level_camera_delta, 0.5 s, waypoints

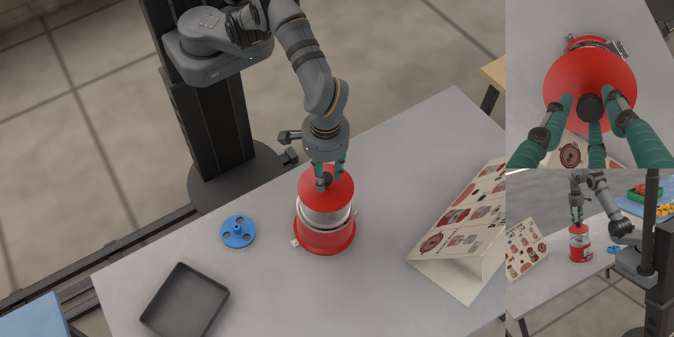R 62 1031 637, 1 100 0, -59 0 81, 42. Base. Camera 1305, -9 83 55, 99 11 0

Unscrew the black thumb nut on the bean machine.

R501503501501625501500 B500500500
